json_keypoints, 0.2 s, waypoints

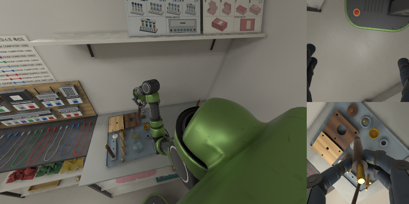R 537 -394 1119, 23 -9 -97, -93 -30 -20, 11, tips 0 -14 145, 12 15 147, -12 13 146. L 74 220 742, 12 0 -99, -99 0 -12, 126, tips 0 75 145, 12 -74 147, -12 -74 147. Base. Head -47 41. Camera 89 -63 1616, 52 -55 -65, -73 -68 0
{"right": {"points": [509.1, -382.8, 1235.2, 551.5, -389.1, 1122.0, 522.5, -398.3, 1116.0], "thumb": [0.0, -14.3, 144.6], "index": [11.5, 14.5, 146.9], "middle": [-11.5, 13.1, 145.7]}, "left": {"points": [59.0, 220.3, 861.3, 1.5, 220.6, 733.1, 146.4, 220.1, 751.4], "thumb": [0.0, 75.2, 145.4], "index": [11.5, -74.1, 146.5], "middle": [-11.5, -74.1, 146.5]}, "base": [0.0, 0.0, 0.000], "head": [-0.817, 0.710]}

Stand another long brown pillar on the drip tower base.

{"right": {"points": [492.9, -449.3, 1240.3, 528.1, -463.0, 1126.0, 508.9, -467.1, 1122.3], "thumb": [0.0, -0.2, 138.8], "index": [11.5, 1.9, 142.0], "middle": [-11.5, 5.2, 142.7]}, "left": {"points": [59.1, 220.3, 861.4, 1.6, 220.6, 733.2, 146.5, 220.1, 751.4]}, "base": [-0.1, 0.2, 0.000]}
